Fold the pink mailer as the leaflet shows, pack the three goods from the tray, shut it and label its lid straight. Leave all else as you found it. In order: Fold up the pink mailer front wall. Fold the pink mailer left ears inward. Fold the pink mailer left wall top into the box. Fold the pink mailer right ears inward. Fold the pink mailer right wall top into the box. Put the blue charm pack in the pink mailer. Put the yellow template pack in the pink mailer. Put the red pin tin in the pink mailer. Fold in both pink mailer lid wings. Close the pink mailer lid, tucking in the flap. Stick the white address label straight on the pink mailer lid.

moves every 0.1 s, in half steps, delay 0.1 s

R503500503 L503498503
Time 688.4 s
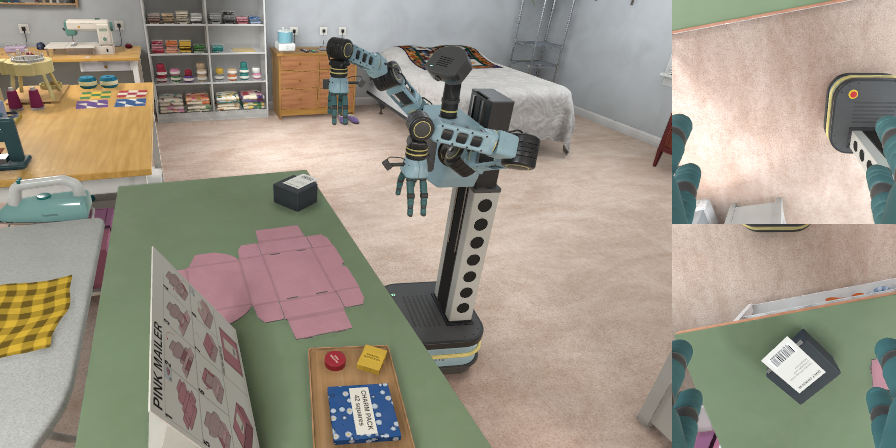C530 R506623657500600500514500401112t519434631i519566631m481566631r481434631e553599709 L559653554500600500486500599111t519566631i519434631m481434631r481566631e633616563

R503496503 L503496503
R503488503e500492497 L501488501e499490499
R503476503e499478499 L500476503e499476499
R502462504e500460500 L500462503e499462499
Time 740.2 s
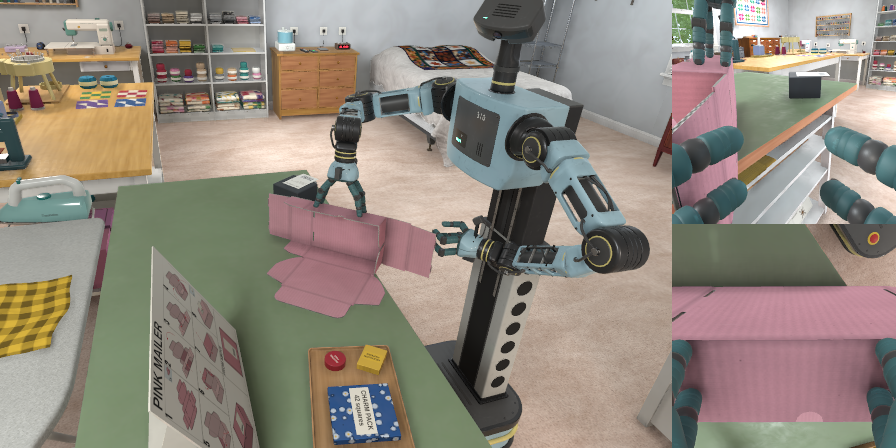C530 R509659554495599487593500463112t519434631i519566631m481566631r481434631e524611637 L576671541419500559559503581043t519530614i519470614m481470615r481530615e645625452

L441498437500508500500
L437500441499510499500m500500499
L432504450499508499500
L424508459
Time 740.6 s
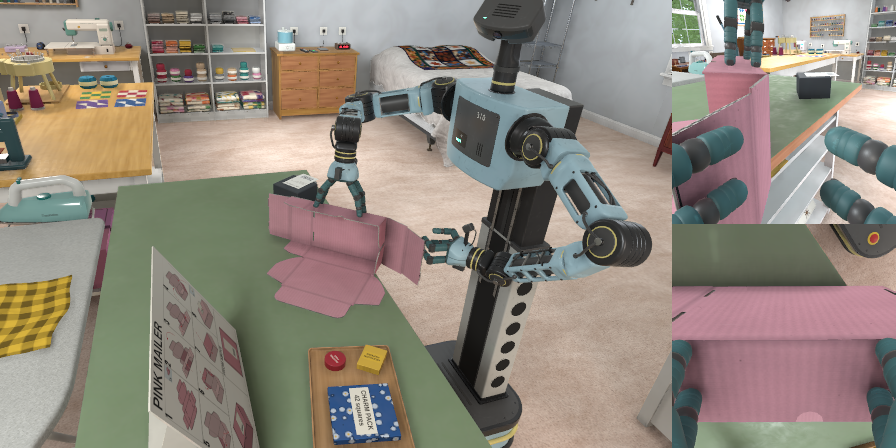C530 R509659554495599487593500463112t518434631i519566631m481566631r481434631e524611637 L567671531422500562562503578043t519530614i519470614m481470614r481530615e642620449

R500520500501500499500 L420512469500500500500m500499500
R499520499504500498500 L418514480501498499500
R498520496508500497500 L416516492504496498500
R495520493510500495500m500500501 L415516502504494498500m500499501
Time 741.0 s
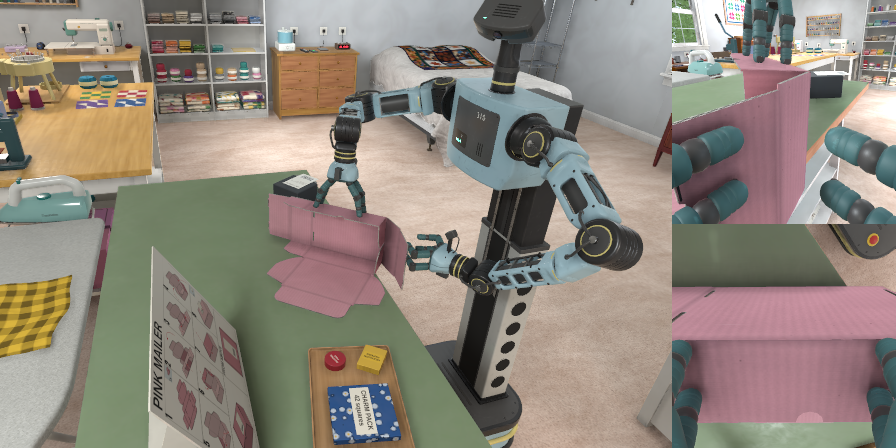C530 R509659554495599488593500463112t518434631i519566631m481566631r481434631e524610636 L555672525423501564564503577043t519530614i519470614m481470614r481530615e638622449

R495522490512500495500 L417516509i500499501
R497522492512500495500 L417516514503498497500
R498520496m500499500r500501500 L426512520503510497500m500499501
R499520499504500498500 L439508520503526497500
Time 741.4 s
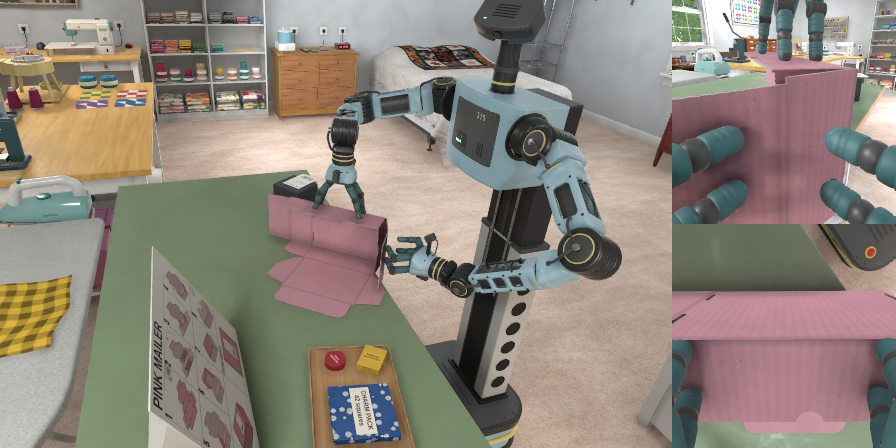C530 R509659553498600495593500463112t519434631i519566631m481566632r481434631e523610631 L542675525422499562562501578044t519530614i519470614m481470614r481530615e631629452

L452504521501538499500
L460502521499546499500i500499500m500498501
L469502520499550499500
Rt500508502 L476500518497552500500
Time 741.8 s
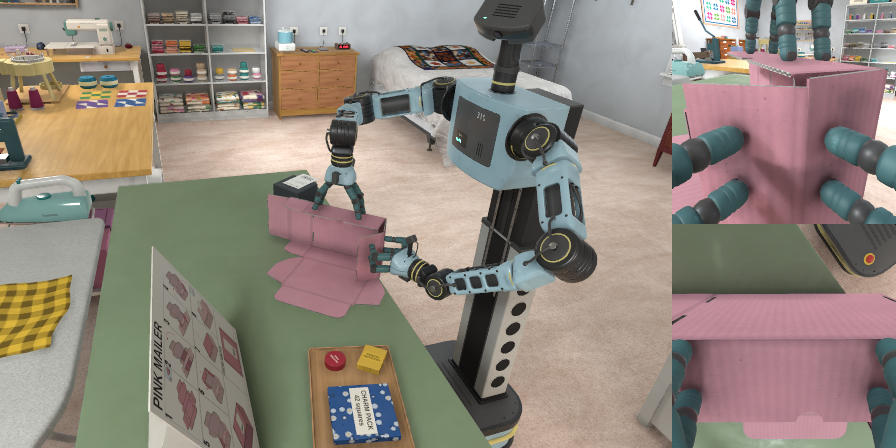C530 R508660552499600497593500463112t519434631i519566631m481566631r481434631e523610629 L534676528433499574574499567044t519530614i519470614m481471614r481530614e620630452

L477500520497552500500m500498501
L480500522497550500500
L483500522499550499500r500499499
L483500522500550500500
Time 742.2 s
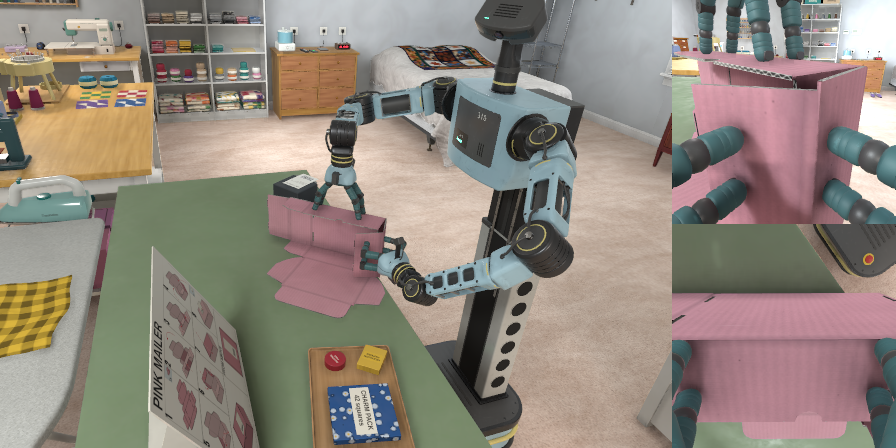C530 R509660552499600497593500463112t519434631i519565631m481566631r481434631e523610629 L533676530458499591591500542044t519530614i519470614m481469615r481531615e607626454

Rt500508503 L484500524500550500500m500499500e414492542
Ri500492503 L487500523499550501500
Rr500502501 L489500525497550500500i500499501
L490500526497550500500r500498499
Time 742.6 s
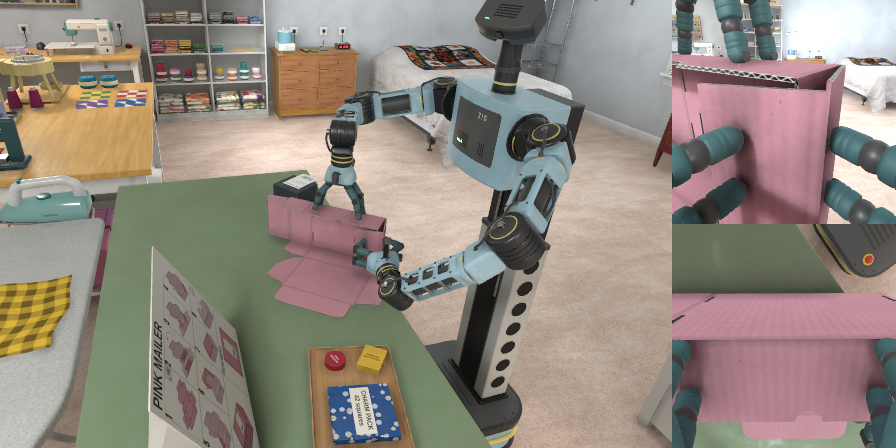C530 R509660552499600497593500463112t519434631i519565631m481566631r481434631e523610629 L533676532485499599599500515044t519531615i519470614m481469615r481531615e594625459

L492500527499550499500m500500499
Rt500508504m500500499 L493500532500550500500i500499501
L498500538500550500500i500498501r500497498
Ri500492503 L503498548499552501500
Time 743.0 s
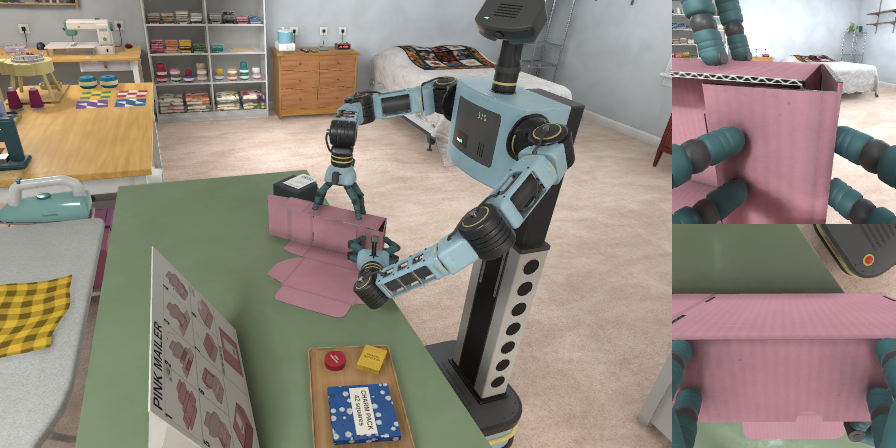C530 R509660552499600497593500464112t519434631i519566631m481566631r481434631e523610629 L533676534512499599599500488044t519532615i519471613m481470614r481532615e582626469

Rt500509503 L504498549499542501500t500497498i500496503m500498501r500496497
L504498544500528500500m500498502
L502498528500514500500
Rm500500501
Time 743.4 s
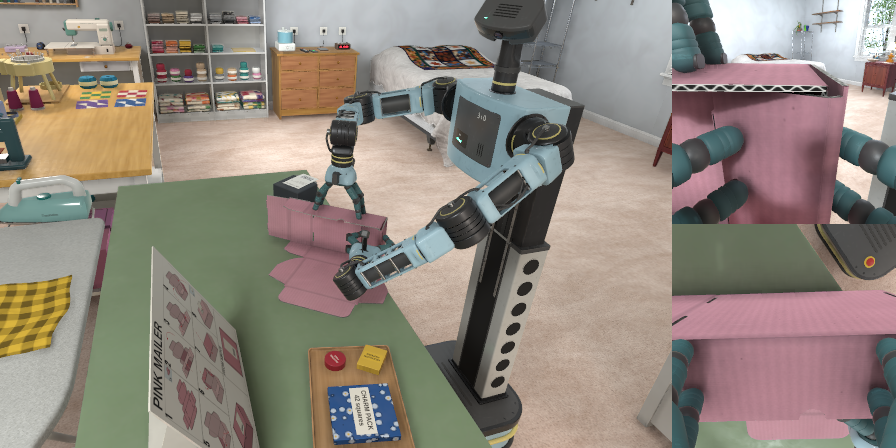C530 R509660553498600498593501465112t518435632i519567631m481566630r481436632e523610629 L535676539536500593593500464045t519530614i519469615m481470614r481530614e574628482

Rt500507502i500491504r500499500
hold
hold
Rr500498499 L501500511501496499500
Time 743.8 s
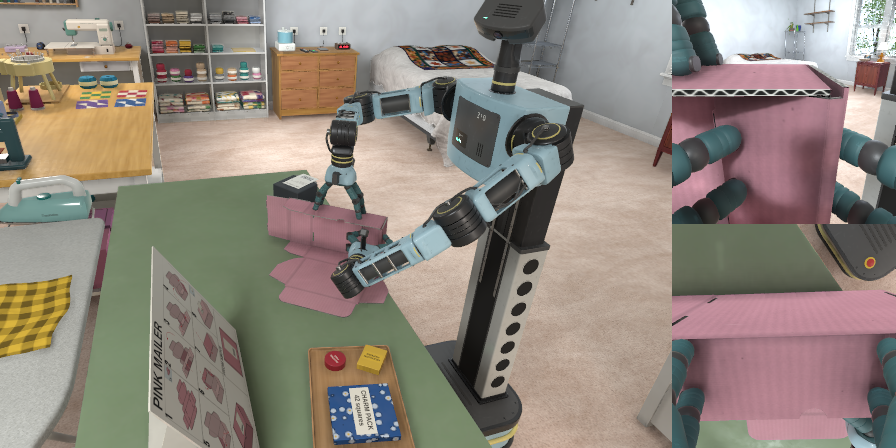C530 R509660553499600498594500465112t519435632i519567631m481566631r481436632e523609629 L535676539537500593593500463045t519530614i519468615m481469615r481529613e574628483

L503500508503492500500r500499500
Rt500506502 L505500507503492500500
Ri500490503r500498499 Li500500499
Rr500499500 Lt500500501i500501499
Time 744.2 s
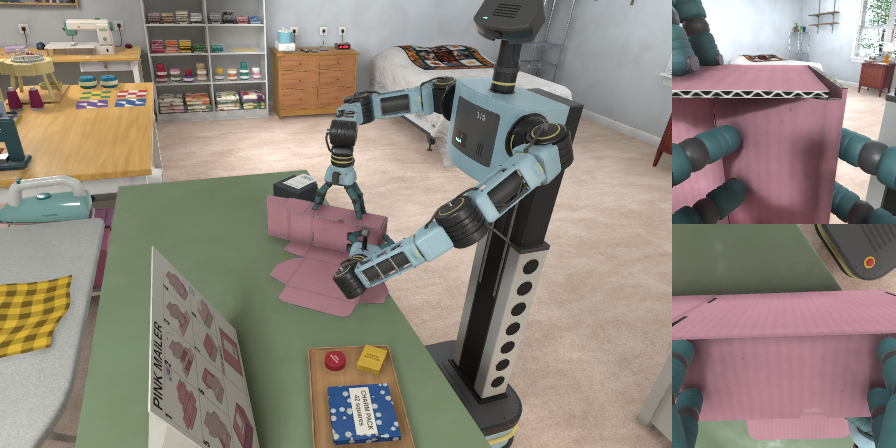C530 R508660553499600498594500465112t518435632i519567631m481566631r481434631e523609629 L535676539534499594594500466045t519529613i519468615m481469615r481529613e575628480

Lr500500501
Rr500501500 Lt500501501
Rt501505501r500501500 Lm500502498r500499500
R500518503494504500500i500489503 L505500507500500500500m500504496r500499500
R502518504493504502500 L509500511497500500500
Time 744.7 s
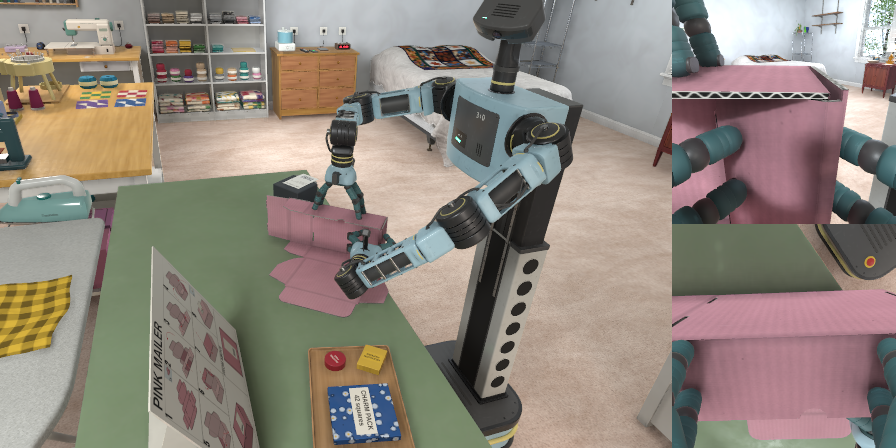C530 R508660553499600498593500464112t518435631i519567631m481566631r481434631e523610629 L535676540533499594594500467045t519530615i519469615m481470614r481530614e575628479

R502516507490504502500 L515500516496500502500m500503497
R502516507489504503500t501505502m500499500 L518500522m500503498
R502516507i500489504 L521500524t500496498i500506498m500505498r500494498
Rt501505503 L521500524500500500500
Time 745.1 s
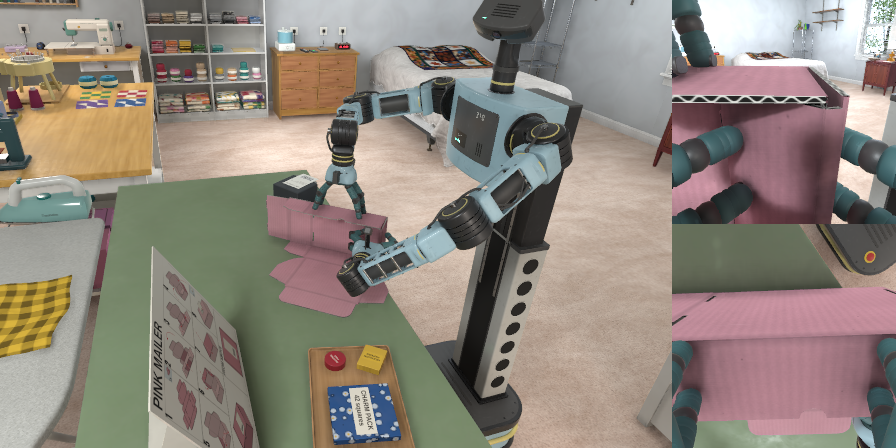C530 R509660553498600494593500464112t518434630i519567630m481566631r481434631e523610631 L537676542533500594594500467044t519530615i519470614m481474610r481529614e576627477

Ri500488504 L518500524t500496498i500506498r500495497
L518500522
Rt502505502i500488504m500501500 L515500519
L512500513m500500501
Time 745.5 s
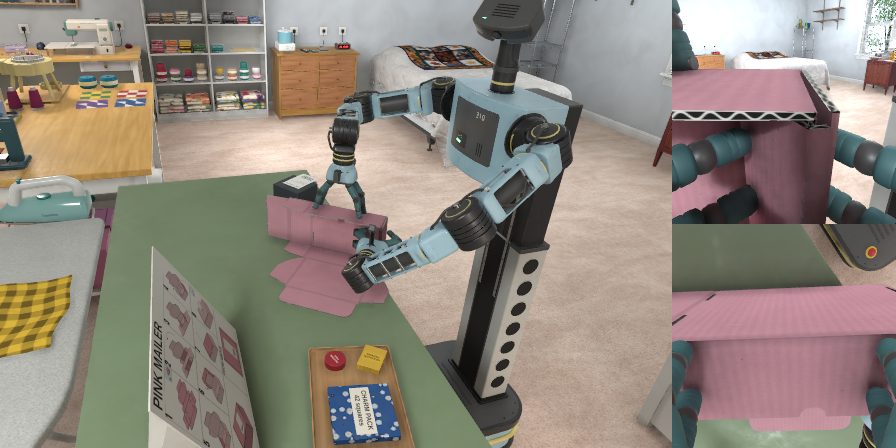C530 R509659553497600493593500464112t518434631i519566631m481565631r481434631e523610632 L540676545533501594594500467034t519526612i519476611m481478608r481524611e577626475

L509500508
Ri500488505 L506500503
L506500500t500496497i500504497m500504498r500497497
Lr500496497
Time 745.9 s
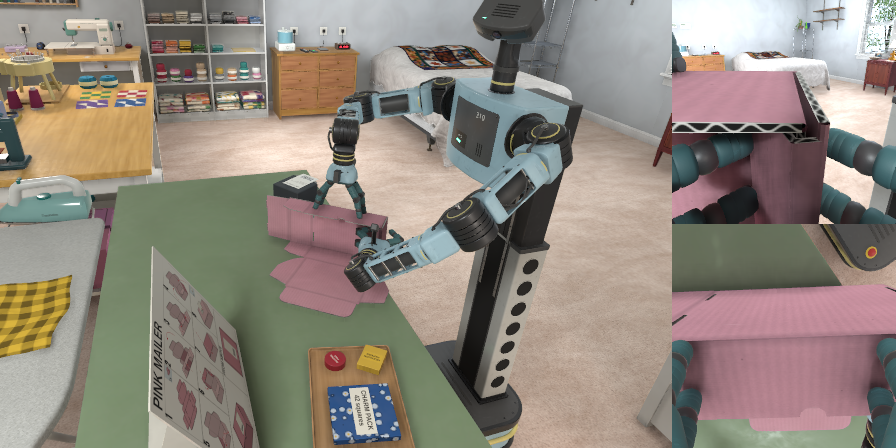C530 R509659553497600493593500464112t518434631i519567631m481566631r481434631e523610632 L541676546533501594594500467033t519526612i519477611m481478608r481523611e578626474

L504500498t500495496i500506495m500506497r500495496
Rt502504501 Lt500494496i500508495m500510497r500493496
Ri500487504 Lt500495497i500508495m500510497r500493497
Lt500496498i500508496m500510497r500494498
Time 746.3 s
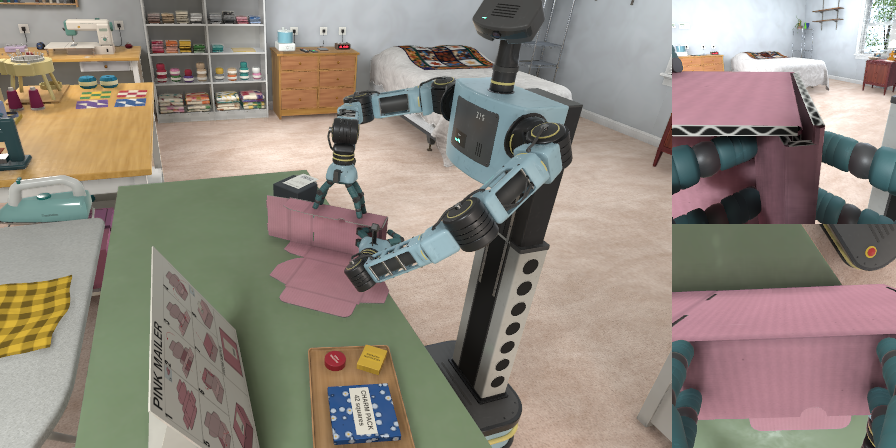C530 R509659553497600492593500464112t518435631i519567631m481566631r481434631e523610632 L541676546533501594594500467023t519520608i519480608m481481607r481518607e578626474

Lt500496498i500508496m500510495r500495498
Lt500496498m500510495r500495498
Rt503503502i500486504 Li500507496m500510495r500494497
Lt500497498i500507495m500510494
Li500508495m500511493r500493496
Rt503503501i500486504 Lt500497498
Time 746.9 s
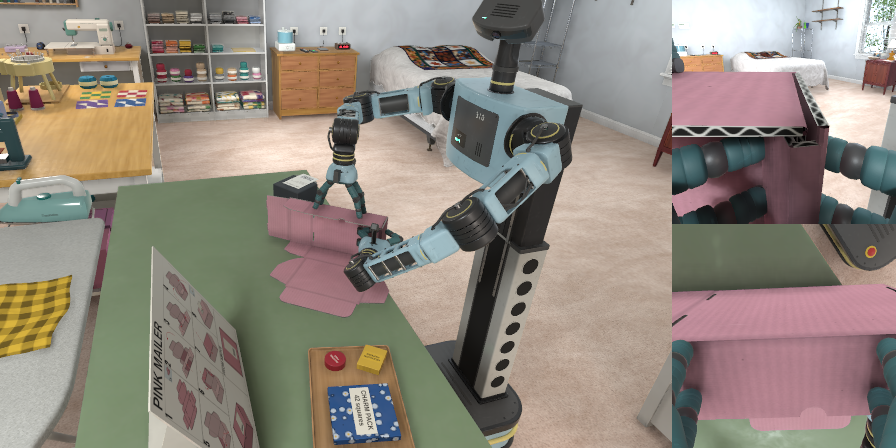C530 R509659553497600492593500464112t518434632i519567631m481566631r481434631e523610632 L541676546533501594594500467015t519515606i519484607m481485608r481515606e578626474

Li500509494m500512492r500492495
Lt500496498m500513492
Lt500496497i500510493m500513491r500491494
hold
L504502496t500496497i500511492m500514490r500490493
hold
Ri500485505 Lt500495496i500512491m500515489r500489492
hold
Lm500515488r500488491
Rt502503500 Lt500494495i500513490m500516487
Lr500487490
Lt500493495m500517487
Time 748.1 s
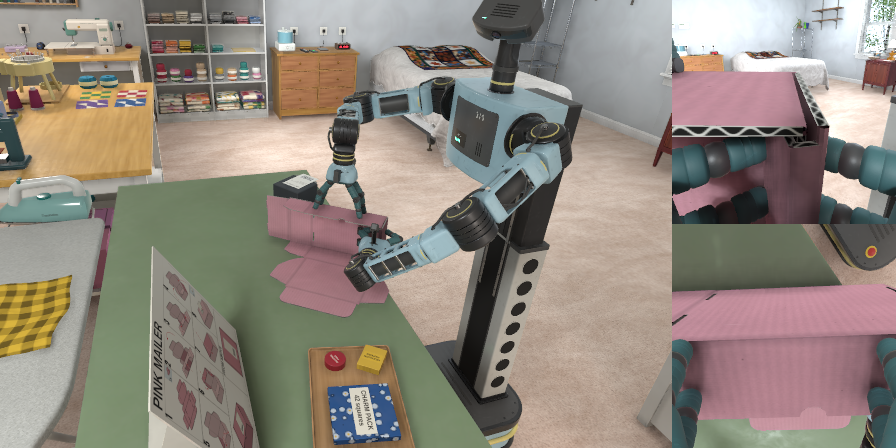C530 R509659553497600492593500465112t519434631i519567631m481566631r481434631e523610632 L541676546533501594594500467012t519514606i519485607m481486608r481514606e578626474

Ri500484505 Li500514489m500517486r500486489
Lt500493494i500514488
Rt502503502 Li500515488m500518485r500486488
Lt500492494i500515487m500518484r500485488
Ri500484505
hold
Ri500484505 Lt500493494
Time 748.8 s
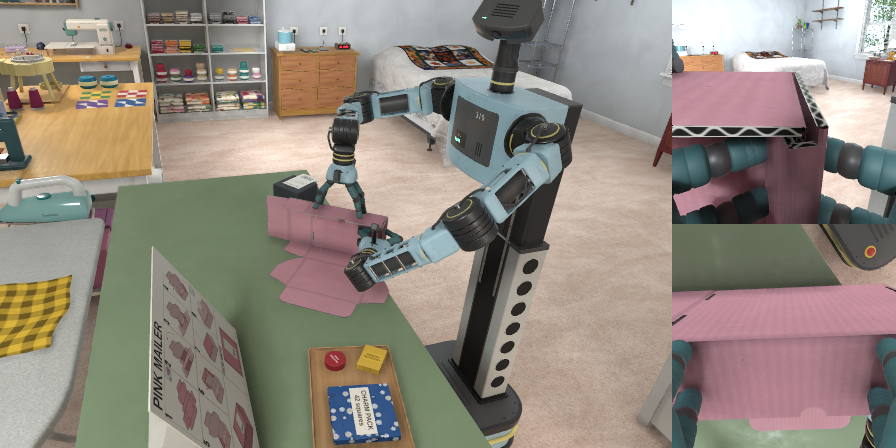C530 R509659553497600492593500464112t519434631i519567631m481566631r481434631e523610632 L541676546533501594594500467011t519514606i519486607m481486607r481514606e578626474

hold
hold
L503500494
Ri500483505 L502500491
Rt503503502
L502502489
hold
hold
Rt503503501
hold
Rt503503500
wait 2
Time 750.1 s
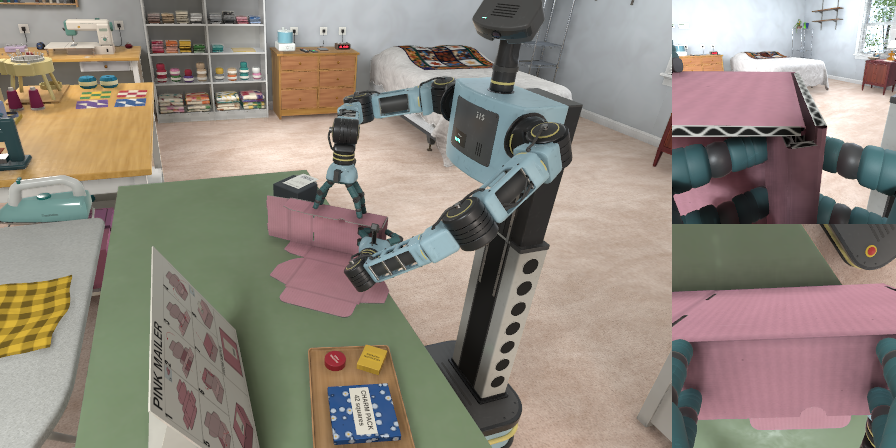C530 R509659553497600492593500464112t519434631i519566631m481566631r481434631e523610632 L541676546533501594594500467011t519514606i519486607m481486607r481513606e578626474

L502500491500494500500
L503500494501488499500
L503500494503484500500
L501500493503482500500i500514488
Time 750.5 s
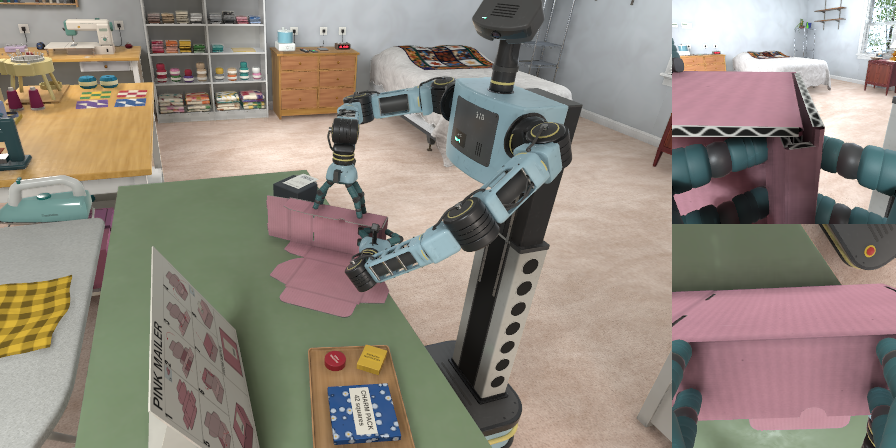C530 R509659553497600492593500464112t519434631i519566631m481566631r481434631e523610632 L541676546531501595595500469011t519514606i519486607m481487607r481513606e578626473

Ri500482505 L501500493503482500500
Rt502503502 L500500492503482500500
Lt500494495
L500500492500492500500i500515487r500487490
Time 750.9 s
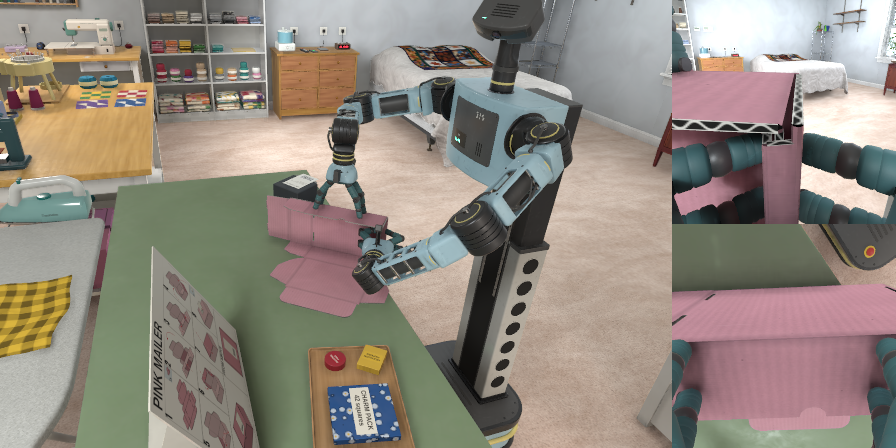C530 R509659553497600492593500464112t519434631i519566631m481566631r481434631e523610632 L541675546523499597597500477010t519513606i519486607m481487608r481512605e582626470

Li500515486
hold
Rt502504501 Lm500518483
hold
hold
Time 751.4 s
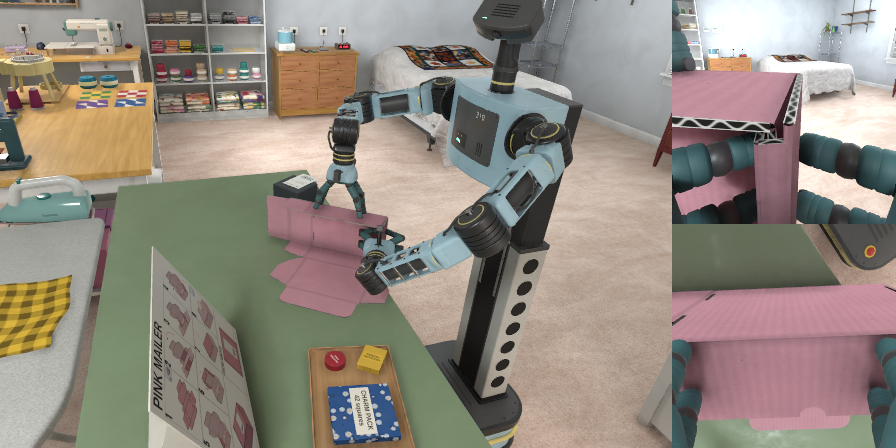C530 R509659553497600492593500464112t519434631i519566631m481566631r481434631e523610632 L541675546520499598598500480010t519513606i519487607m481487608r481512605e583626469

L501500493500492500500
L501500493500486500500
L501500493500480500500r500488491
L501500490500478500500
L501500490500478500500i500515485r500488492
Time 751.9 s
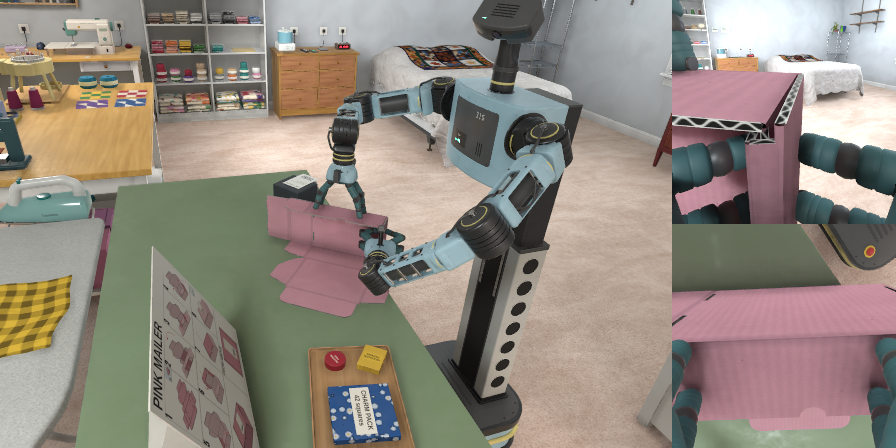C530 R509659553497600492593500464112t519434631i519566631m481566631r481434631e523610632 L541675546515499599599500485009t519512606i519487607m481487608r481512604e585626467

Rt502504502 L501500490500478500500m500518482
Lt500495496
L502500491500488500500i500515484m500518481r500489493
hold
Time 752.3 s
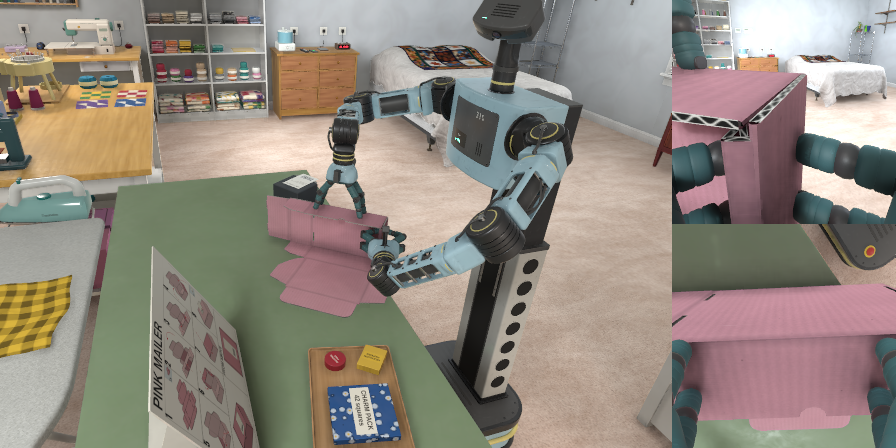C530 R509659553497600492593500464112t519434631i519566631m481566631r481434631e523610632 L540675546505499600600500495009t519512606i519487608m481487609r481511604e588626463

Ri500483505 Li500515483r500489494
Lm500518480
hold
Rt502504501 Lr500490495
hold
L502500491500494500500
L502502491500488500500i500515482
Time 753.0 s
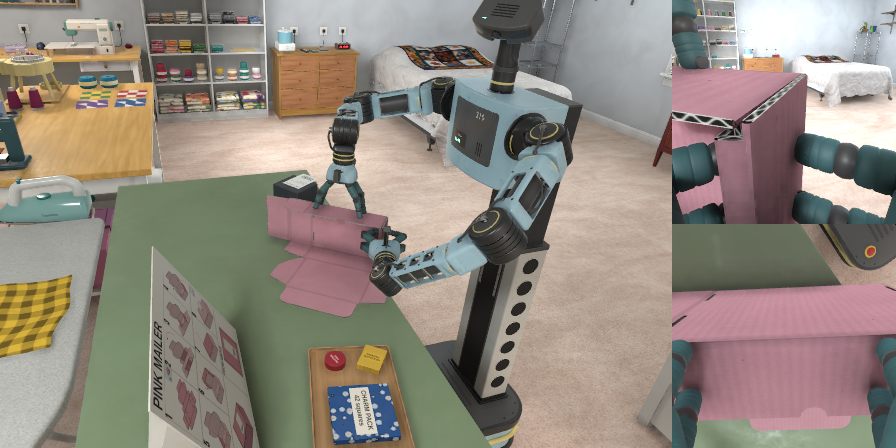C530 R509659553497600492593500464112t518434631i519566631m481566631r481434631e523610632 L540675546503499600600500497008t519512606i519487608m481487609r481511604e589626463

Ri500482505 L502502491500484500500t500496497m500518479r500490496
L504502490500480500500
L504502490500478500500
L504502490500476500500r500491497
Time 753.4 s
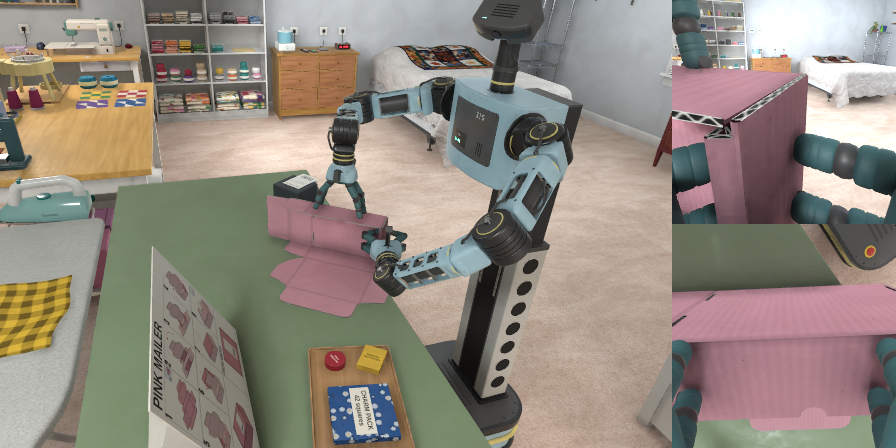C530 R509659553497600492593500464112t518434631i519566631m481566631r481434631e523610632 L540675546497499600600500503008t519511605i519487608m481488609r481511604e591626461

L504502490500480500500
Rt503504502 Lr500492498
Li500515481m500518478r500493499
hold
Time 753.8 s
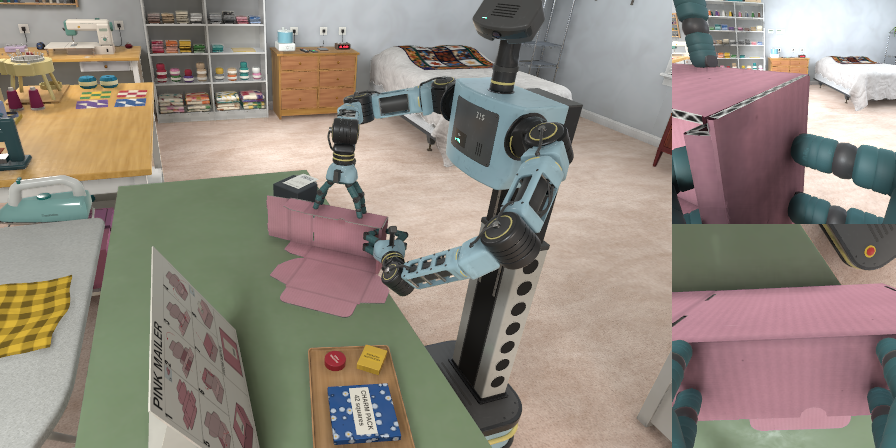C530 R509659553497600492593500464112t518434631i519566631m481566631r481434631e523610632 L540675546489499599599500511007t519511605i519487608m481488609r481510603e595627459

Lt500498498r500493500
hold
Lr500494500
hold
Lr500494501
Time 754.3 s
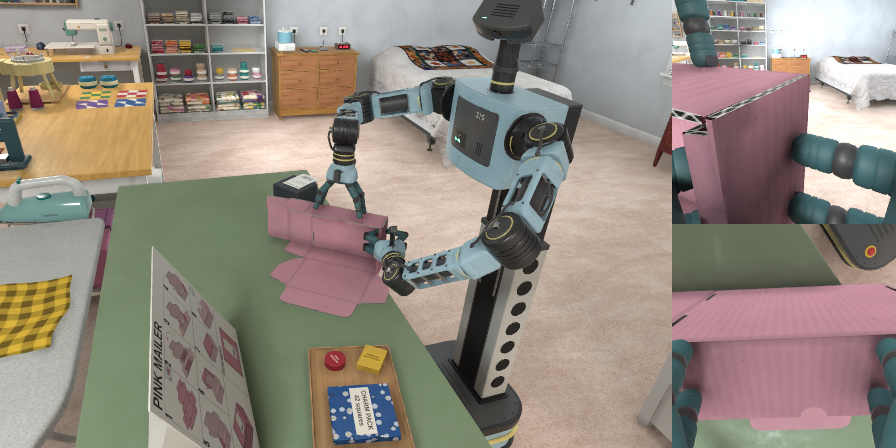C530 R509659553497600492593500464112t519434631i519566631m481566631r481434631e523610632 L540675546488499599599500512007t519511605i519488608m481488609r481510603e595627459

Ri500481505 L504502490500502500500t500492497i500518480m500521476r500488499
L502502491501512501500
L504502493501522501500
L504502496501532501500t500492495i500518478m500521474
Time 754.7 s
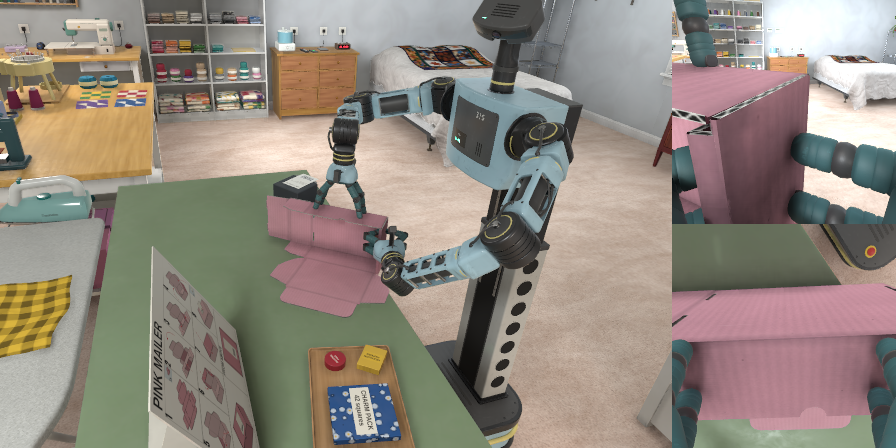C530 R509659553497600492593500464112t519434631i519566631m481566631r481434631e523610632 L540675546491499600600500509005t519511607i519489608m481489609r481510605e594626459

L504502498500538500500r500488497
L506502500500542500500m500520474r500488496
L506502500501540501500i500517479
L506502500503538500500
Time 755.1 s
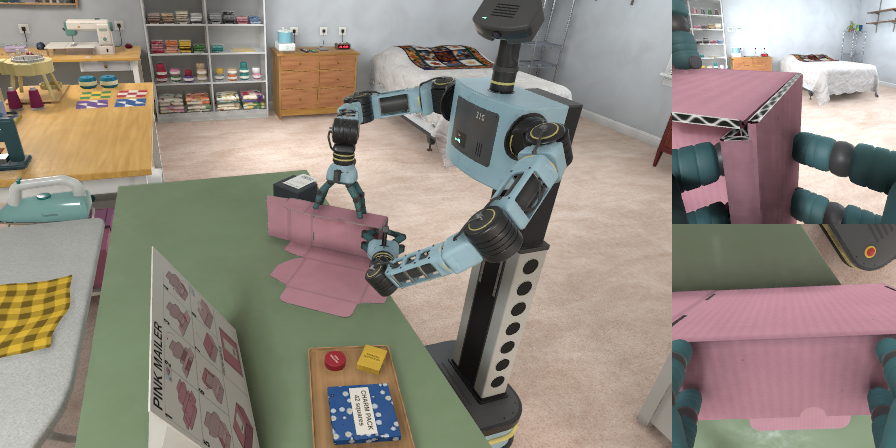C530 R509659553497600492593500465112t519434631i519566631m481566631r481434631e523610632 L541675546512500599599500488003t519510607i519490607m481491608r481510607e586626465

L506502500503530500500i500516482m500519477r500487494
L504502498501520499500
Rt502504501 L504502498500512500500i500515483m500518478r500486492
hold
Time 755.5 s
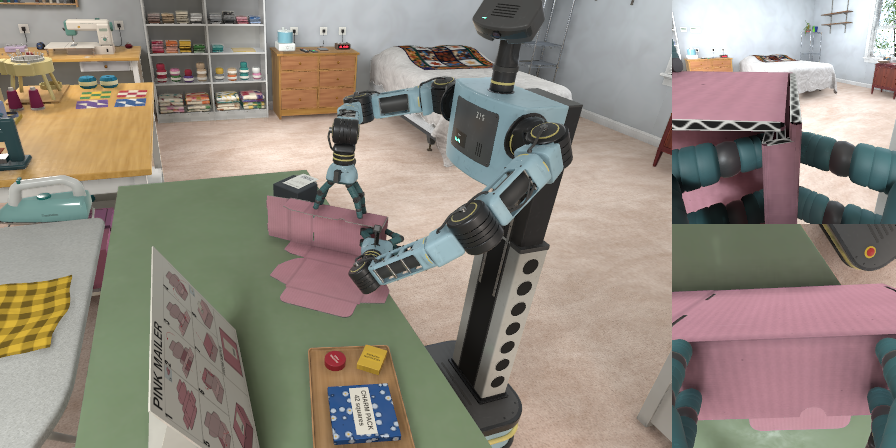C530 R509659553497600492594500465112t519434631i519566631m481566631r481434631e523610632 L542675546530499595595500470003t519510607i519491605m481492607r481510607e579627472

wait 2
Li500514485m500518479r500486491
L503502500501498499500
L504502501t500494496i500512489m500515484r500490495
L507502504t500497498i500508492m500512487r500494498
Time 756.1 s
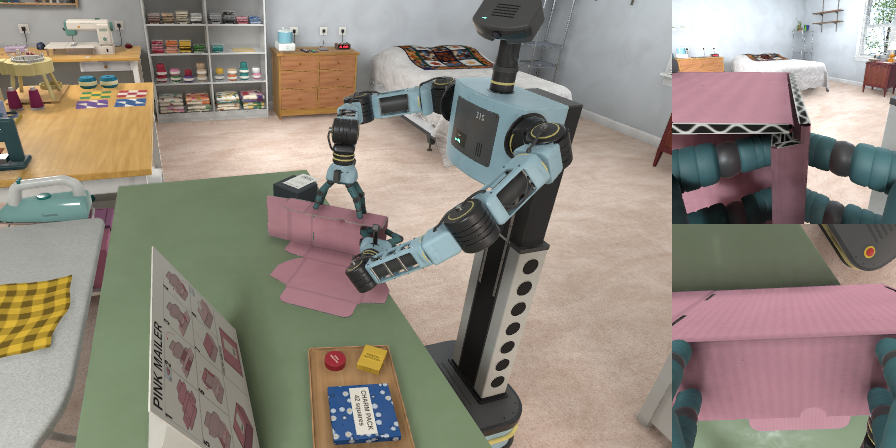C530 R509659553497600492594500465112t519434631i519566631m481566631r481434631e523610632 L542675546533500594594500467003t519510608i519491605m481492607r481510608e579627473

L510502507t500499499i500506495m500510490r500496500
L513502509i500504496m500509492r500498500
Rt502505502 L516502512t500500501i500504497m500508494
L518502513t500501501i500503498m500507496r500499501
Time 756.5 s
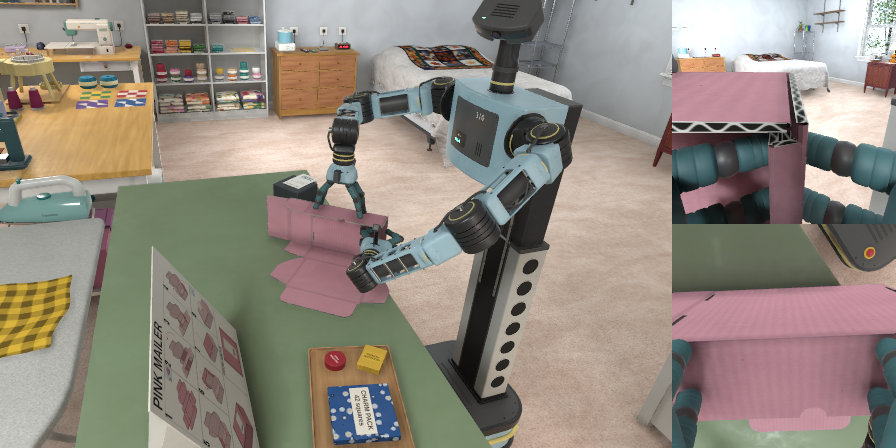C530 R509659553498600493594500465112t519434631i519566631m481566631r481434631e523610633 L542675546532500595595500468005t519511608i519490605m481491607r481511607e579626473

L519502512i500503498m500506496r500500501
Lt500500499i500501501m500504499r500498499
Rt500504502 L513502509i500501501m500504500r500499499
L507502507i500501501
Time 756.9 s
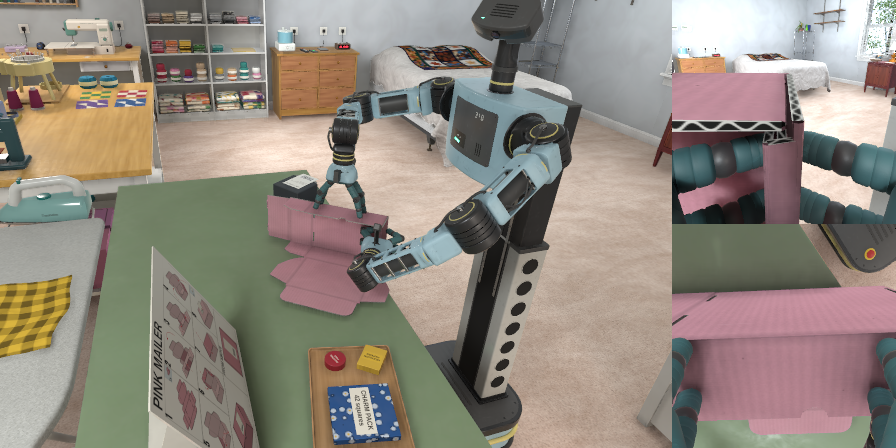C530 R509659553497600493594500465112t520434631i519566631m481567631r481434631e523610633 L542675547532500595595501468006t519512608i519489606m481490606r481510607e579626472

L505502507m500504500
Rt500504502 Li500501501r500499500
hold
Lr500499500
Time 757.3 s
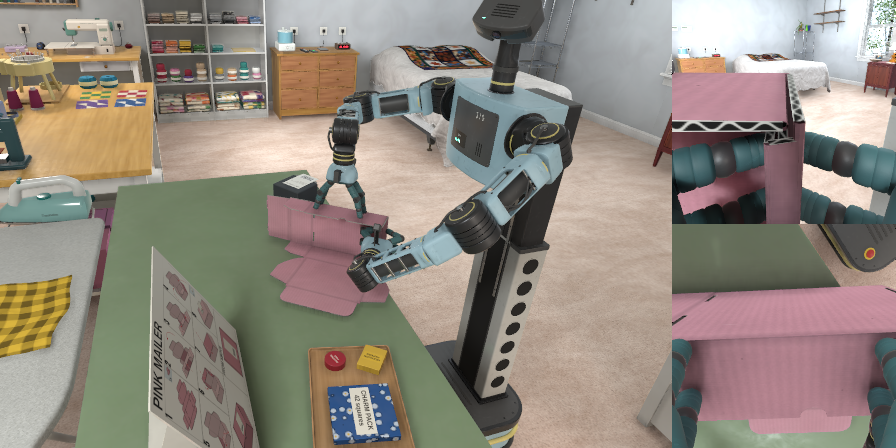C530 R509659553497600493593500464112t519434631i519566631m481567631r481434631e523610633 L542675546532499595595501468006t519512607i519489606m481490607r481511607e579626473

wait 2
Lt500497498i500505498m500508497r500494497
R495506506 Lt500493494i500512492m500514491r500488491
R480448525t500505501e498474523 Lt500490492i500516488m500518486r500484486
R458386553i500483505e498446541
R420372608t500501500i500492503e507438576 Lr500484486
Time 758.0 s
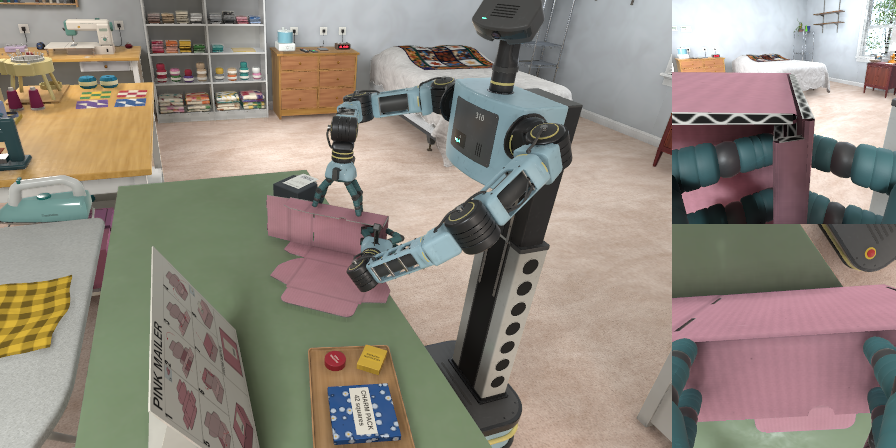C530 R507656555497600493593500463101t519438633i519555635m481567631r481434631e523609633 L542675547533499595595500467003t519511606i519491605m481492606r481510606e579627473

R394400652499506499500t500497499i500510498 L504500504500500500500i500513489e492496506
R404446653497528492500t500496499i500515496 L500498500493506502500e485488508
R435478627496554483500 L494492497485514505500
R476498581496574478500t500498499i500508497 L488486489474524511500
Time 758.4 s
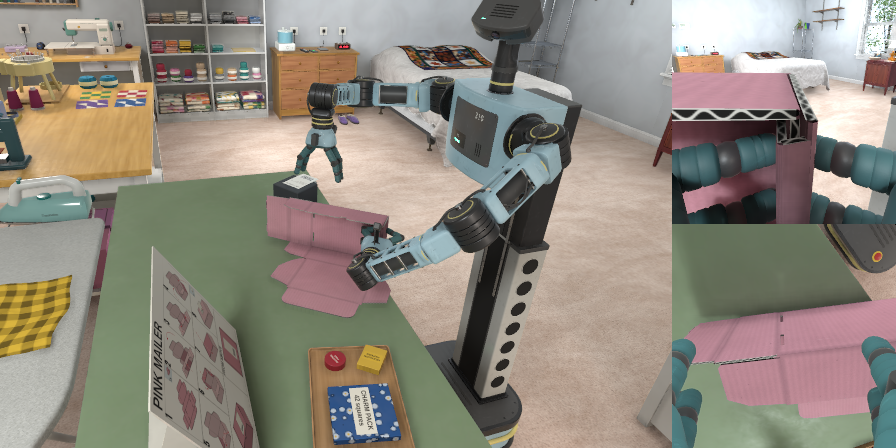C530 R492641576499600491590497456109t519435632i519561634m481567631r481434631e525601647 L542675547534502594594500466002t519511607i519492605m481492606r481510607e578625473

R508510545497584473500 L485482484464532516500
R525514523497586473500i500502499 L483486480459538522500
R533516514496586472500 L485492478458540526500m500516487r500483484
R535518512494586473500 L486498477458540529500
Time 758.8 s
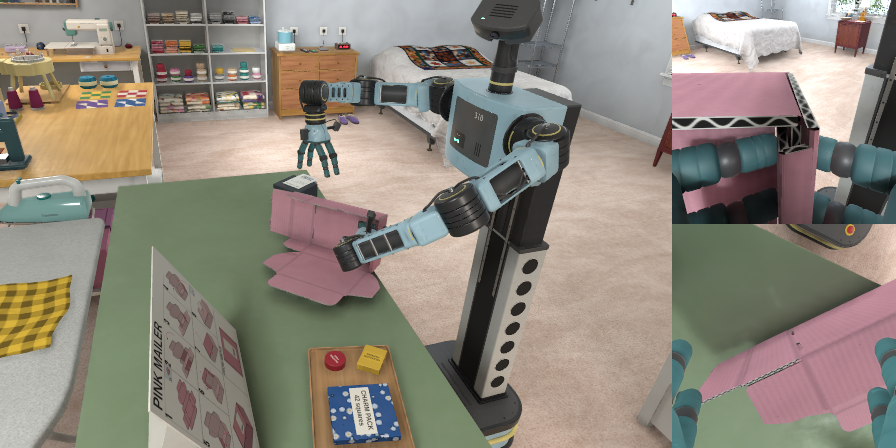C530 R492643584508599487560485421112t519434631i519566631m481567631r481434631e528602654 L540674545548522585587500450002t519511607i519492605m481492606r481511607e573618475

R535518512494586473500 L489504477459540531500
R533518511496586472500 L490510472461540532500
R536518511494586471500 L490514469462540536500
R535518509494586471500e529500542 L490518467464540537500
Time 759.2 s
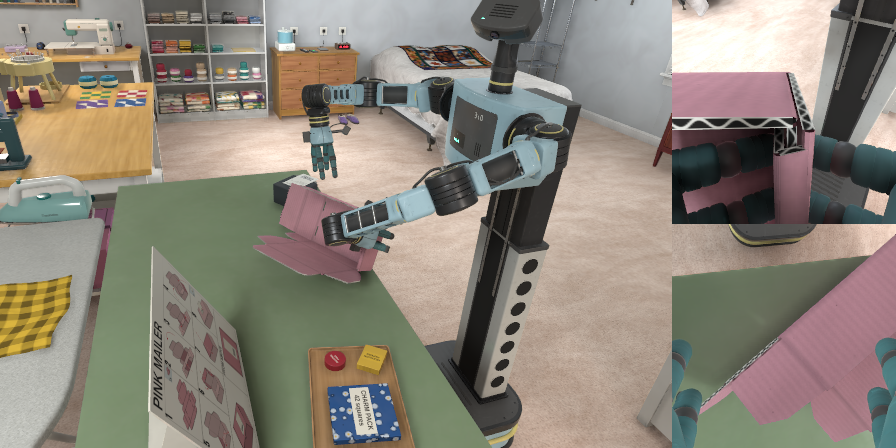C530 R498645586515597478513476404112t519434631i519566631m481567631r481434631e532604659 L538675540559548564574500432002t519511607i519492605m481492607r481511607e567609480

R536518511496586472500e534498546 L489520464467540540500
R536518511496588472500 L489522461468540541500
R536518511496588472500 L488524457471540544500i500513490m500516486r500483483
R536516511494586473500 L488526454474540544500
